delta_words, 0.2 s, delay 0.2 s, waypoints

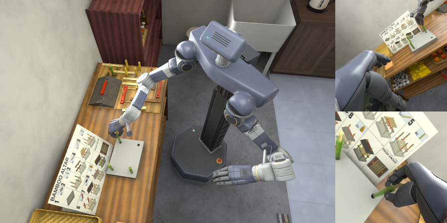R -302 1231 601, -2 100 0, -99 -2 -14, 9, tips 15 36 124, 24 59 125, 6 60 125, -10 42 59, -21 41 53. L 258 979 279, -24 97 2, 97 24 -6, 96, tips 15 12 123, 21 -106 124, 4 -106 125, -13 -107 122, -28 -104 102. Base. Camera 1374, 0 85 53, 100 0 0

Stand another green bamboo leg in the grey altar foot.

R down 1 away 1 tipaway 0 close 9t500505499i500499499m500498499r500500500l501499501 L right 0 tipnear 1 B500500500
